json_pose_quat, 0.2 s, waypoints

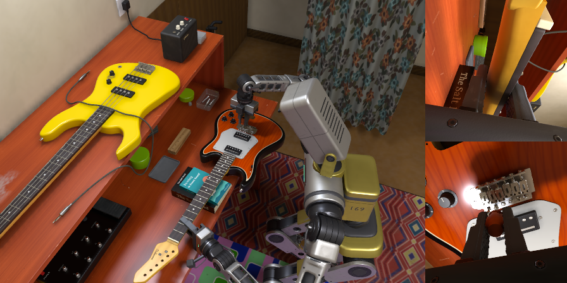R 354 -381 104, 1 5 -100, -91 42 1, 17. L 518 145 85, 78 -63 -1, -3 -5 100, 22. Base. Camera 263 916 1368, 12 -67 -73, -99 -15 -3
{"right": {"position": [0.354, -0.381, 0.104], "rotation": [0.019, -0.538, 0.843, 0.017], "gripper": 0.017}, "left": {"position": [0.518, 0.145, 0.085], "rotation": [0.625, 0.650, 0.288, 0.322], "gripper": 0.022}, "base": [0.000, 0.000, 0.000]}

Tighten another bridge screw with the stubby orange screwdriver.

{"right": {"position": [0.355, -0.381, 0.104], "rotation": [0.027, -0.735, 0.678, 0.012], "gripper": 0.010}, "left": {"position": [0.518, 0.145, 0.081], "rotation": [0.625, 0.650, 0.290, 0.320], "gripper": 0.000}}
